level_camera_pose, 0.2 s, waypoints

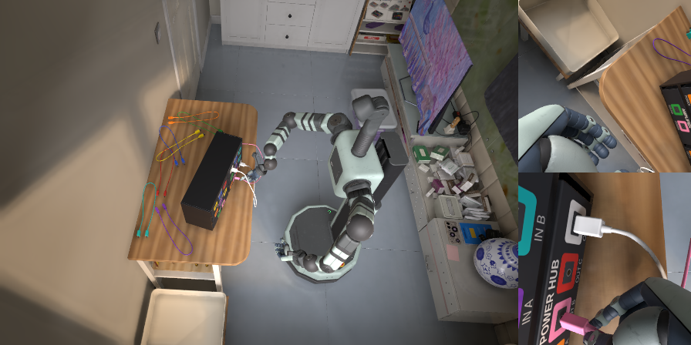R -8 1615 1012, -88 28 -39, 12 91 39, 0, tips 13 33 104, 16 44 105, 6 37 55, -8 34 50. L 170 1439 579, -36 19 91, 40 -86 33, 24, tips 12 -21 104, 18 -58 106, 3 -57 105, -10 -58 102. Base. Camera 1658, 5 83 55, 100 -5 0
R498904503412528461512591539000t500500500i500500500m500500500r500500500 L542860395464519591540414533024t500500500i500500500m500500500r500500500 B500500500

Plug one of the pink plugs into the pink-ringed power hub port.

R495902504412527462512592539000t501513495i500487494m500501498r500501498
